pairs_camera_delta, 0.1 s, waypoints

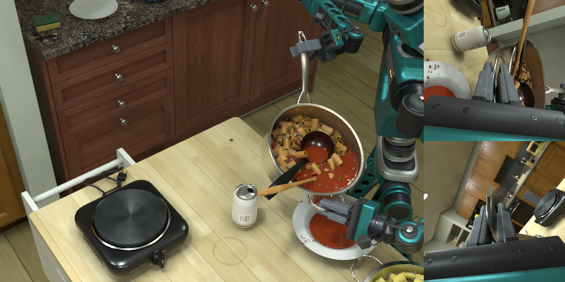R 230 -243 1553, -80 22 -55, -49 28 82, 14. L 276 162 1431, -84 -28 47, 17 -95 -26, 12. Camera 1241, 2 -74 -67

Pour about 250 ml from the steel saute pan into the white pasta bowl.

R: position x=+2 y=-3 z=-4 rotation rx=-1.2 ry=-0.7 rz=+0.2 grip=-14 | L: position x=+1 y=-7 z=+0 rotation rx=+0.8 ry=+0.2 rz=+0.7 grip=-12
